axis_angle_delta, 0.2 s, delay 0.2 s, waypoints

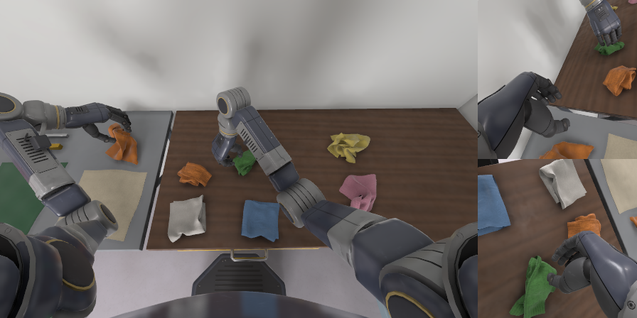R 472 13 894, 21 -40 -89, -44 78 -45, 22, tips 15 28 124, 21 66 125, 4 65 126, -13 66 122, -28 68 110. L 495 372 1002, 15 -19 -97, -61 75 -25, 40, tips 15 -19 125, 21 -74 126, 4 -75 125, -12 -75 122, -28 -77 109. Base. Head 0 57. Camera 104 2 1471, 54 0 -84, 0 -100 0

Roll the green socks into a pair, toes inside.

right position: 0.8 -1.6 1.4; rotation: 0.83 0.51 0.21 13.0; gripper: 2.2; thumb: 0.0 0.0 0.0; index: 0.0 0.0 0.0; middle: 0.0 0.0 0.0; ring: 0.0 0.0 0.0; little: 0.0 0.0 0.0
left position: 0.0 0.0 0.0; gripper: 3.9; thumb: 0.0 0.0 0.0; index: 0.0 0.0 0.0; middle: 0.0 0.1 0.0; ring: 0.0 -0.1 0.0; little: 0.0 -0.1 0.0
base: -0.1 0.0 0.0
